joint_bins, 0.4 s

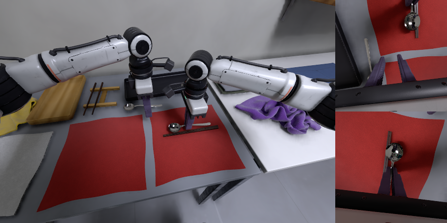R joints 79 24 -83 92 80 -93 -33, 473 -81 25, 0 0 -100, 98 18 0, 6. L joints 86 19 -84 79 85 -93 -20, 519 77 63, 0 0 -100, -98 -18 0, 36. Torso joints 279. Base. Head 0 48. Camera 149 0 466, 67 0 -74, 0 -100 0

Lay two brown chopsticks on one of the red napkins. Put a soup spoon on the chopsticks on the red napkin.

127 127 127 128 127 129 129 37 128 128 128 128 128 128 128 71 128 128 128 128 128 128
